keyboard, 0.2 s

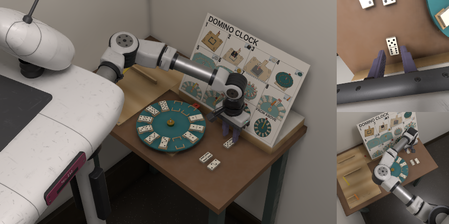R 186 1383 1279, 0 100 0, -70 0 72, 32. Base. Camera 1422, -1 70 71, 100 2 0

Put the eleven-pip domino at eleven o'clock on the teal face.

> f14 w1
